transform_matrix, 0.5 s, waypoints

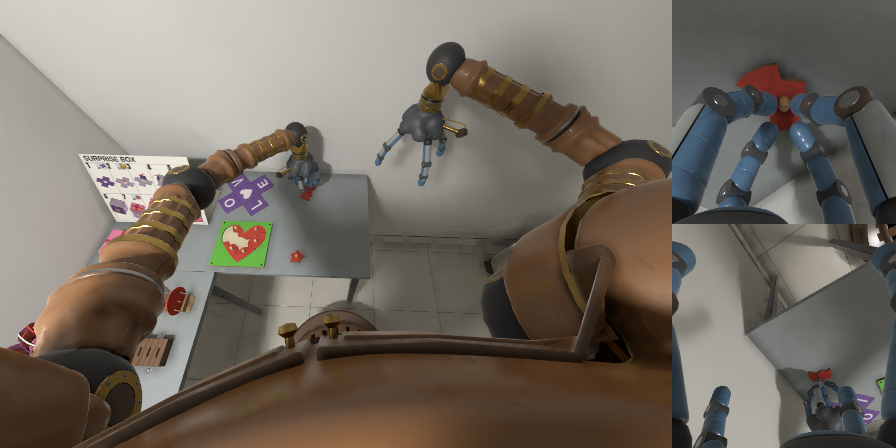R 611 -372 1129, 0 0 -100, 0 100 0, 195, tips 0 -110 179, 109 0 179, 0 109 179, -109 0 179. L 787 -5 853, -1 0 -100, 28 96 0, 24, tips 0 22 179, 23 0 179, 0 -22 179, -22 0 179. Base. Camera 103 -16 1686, 47 -9 -88, -19 -98 0
right matrix: -1.000 0.000 -0.002 0.611 0.000 1.000 0.001 -0.372 0.002 0.001 -1.000 1.129; gripper: 0.195; thumb: 0.000 -0.110 0.179; index: 0.109 0.000 0.179; middle: 0.000 0.109 0.179; ring: -0.109 0.000 0.179
left matrix: -0.960 0.281 -0.009 0.787 0.281 0.960 0.001 -0.005 0.009 -0.001 -1.000 0.853; gripper: 0.024; thumb: 0.000 0.022 0.179; index: 0.023 0.000 0.179; middle: 0.000 -0.022 0.179; ring: -0.022 0.000 0.179
base: 0.000 0.000 0.000

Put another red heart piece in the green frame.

right matrix: -1.000 0.000 -0.001 0.611 0.000 1.000 0.001 -0.371 0.001 0.001 -1.000 1.129
left matrix: -0.960 0.281 -0.002 0.787 0.281 0.960 0.001 -0.005 0.002 0.001 -1.000 0.827; thumb: 0.000 0.021 0.179
base: 0.000 0.001 -0.001
